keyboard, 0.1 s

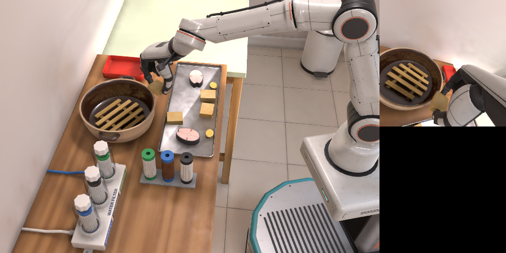R -99 922 1014, 1 100 1, -74 -1 68, 26, tips 21 35 177, 22 101 178, 9 61 100, -14 58 89, -30 56 80. Base. Camera 1048, 1 74 67, 100 -1 0

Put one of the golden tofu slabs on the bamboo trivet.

> a19 s11 q1 x2 thumb 0 -1 0
